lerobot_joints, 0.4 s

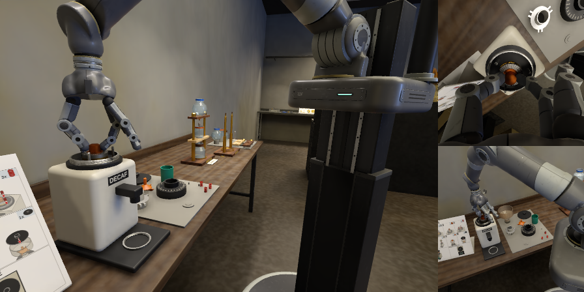R joints 6 55 -27 77 10 63 130, 669 -253 266, 0 0 -100, -99 12 0, 19, tips 0 -23 175, 30 102 174, 0 19 178, -30 96 176. Torso joints 913. Base. Camera 712 381 388, -54 -81 -21, -84 55 3
{"j1.pos": 6.0, "j2.pos": 55.0, "j3.pos": -27.1, "j4.pos": 77.2, "j5.pos": 10.3, "j6.pos": 63.4, "j7.pos": 130.3, "grip.pos": 13, "thumb_x.pos": 0.0, "thumb_y.pos": -23.2, "thumb_z.pos": 175.2, "index_x.pos": 30.3, "index_y.pos": 101.7, "index_z.pos": 174.1, "middle_x.pos": 0.0, "middle_y.pos": 19.2, "middle_z.pos": 177.7, "ring_x.pos": -30.3, "ring_y.pos": 96.5, "ring_z.pos": 175.9, "t1.pos": 912.9, "forward.pos": 0.0, "left.pos": 0.0, "turn_left.pos": 0.0}

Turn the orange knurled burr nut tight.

{"j1.pos": 3.3, "j2.pos": 56.3, "j3.pos": -31.6, "j4.pos": 77.1, "j5.pos": 14.4, "j6.pos": 65.0, "j7.pos": 144.8, "grip.pos": 3, "thumb_x.pos": 0.0, "thumb_y.pos": -1.1, "thumb_z.pos": 165.7, "index_x.pos": 30.3, "index_y.pos": 107.7, "index_z.pos": 169.8, "middle_x.pos": 0.0, "middle_y.pos": -15.7, "middle_z.pos": 159.9, "ring_x.pos": -30.3, "ring_y.pos": 96.1, "ring_z.pos": 176.1, "t1.pos": 912.9, "forward.pos": 0.1, "left.pos": 0.0, "turn_left.pos": 0.0}
